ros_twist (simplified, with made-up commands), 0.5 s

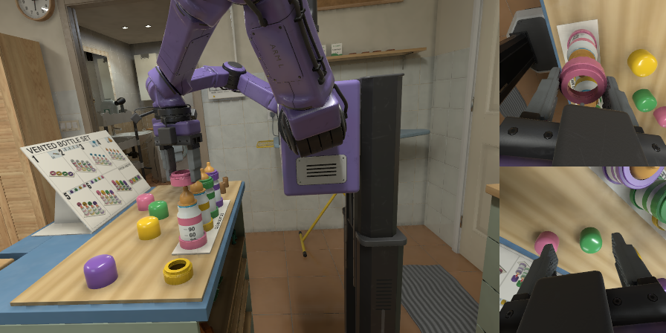R 473 -80 186, -1 0 -100, -75 66 0, 72. L 356 166 185, 0 0 -100, 95 -31 0, 56. Base. Camera 137 784 344, 10 -97 -23, -99 -8 -8

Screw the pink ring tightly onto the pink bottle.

right_twist: {linear: {x: 0.076, y: 0.001, z: -0.021}, angular: {x: -0.01, y: -0.01, z: 1.64}}
right_gripper: {position: 0.072}
left_twist: {linear: {x: 0.000, y: 0.000, z: 0.000}, angular: {x: 0.00, y: 0.00, z: 0.00}}
left_gripper: {position: 0.046}
cmd_vel: {linear: {x: 0.000, y: 0.000}, angular: {z: 0.000}}
